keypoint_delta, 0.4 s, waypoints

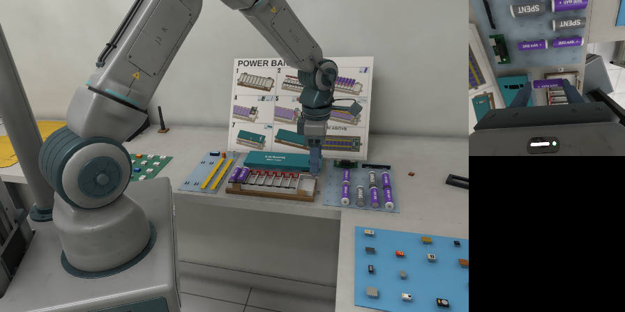R 172 434 787, 1 100 0, -29 0 -96, 64. Base. Camera 501, -4 46 89, 100 8 0

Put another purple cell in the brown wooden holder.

R384499510497501489503500506 B501500500
